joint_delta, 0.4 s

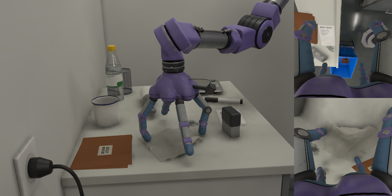R joints 44 12 55 52 -123 76, 711 -394 18, 0 0 -100, 76 -65 0, 138, tips 0 -78 179, 142 0 161, 0 79 179, -140 0 162. L joints 55 0 61 112 158 -158, 737 258 187, 0 0 -100, 0 -100 0, 195, tips 0 110 179, 110 0 179, 0 -110 179, -110 0 179. Camera 1394 99 408, -72 -62 -32, -64 77 -6

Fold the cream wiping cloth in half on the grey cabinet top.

R503501503514484509494t500501500i503500497m500494501r495500495
